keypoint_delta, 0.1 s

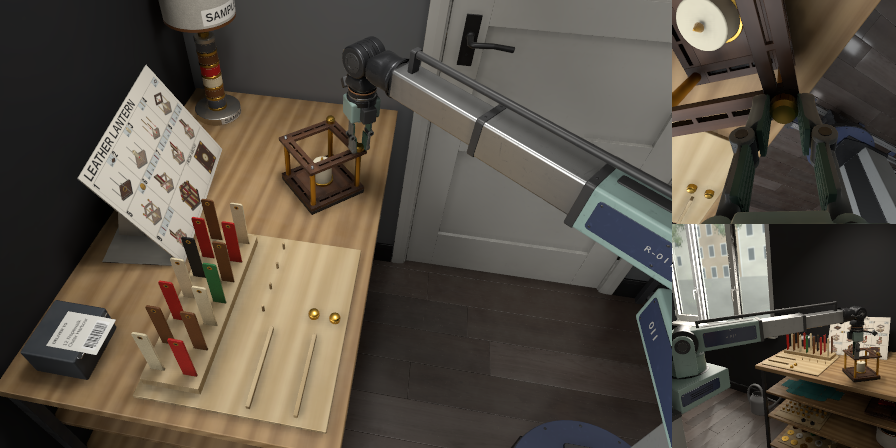R 64 760 958, 0 100 0, 92 0 38, 22. Base. Camera 917, 1 74 68, 100 -1 0

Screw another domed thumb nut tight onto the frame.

R500500500508499505491499496
